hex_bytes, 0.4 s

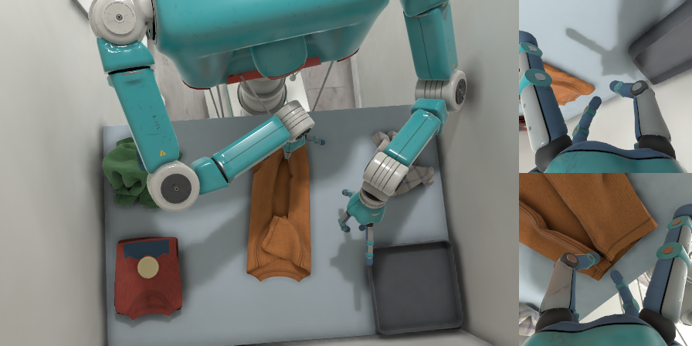R 74 1094 229, 0 100 0, 5 0 100, 27, tips 0 -20 123, 96 0 109, 0 20 123, -92 0 112. L 231 1021 1, -10 86 -50, 98 17 9, 22, tips 0 17 123, 96 0 109, 0 -18 123, -96 0 109. Base. Camera 1932, 0 99 13, 100 0 0

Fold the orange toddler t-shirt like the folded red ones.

7F480684E8018007BBCA0800800800800800800800800800800800800800800800800800800D34800800800800800800800800800800800800800800800
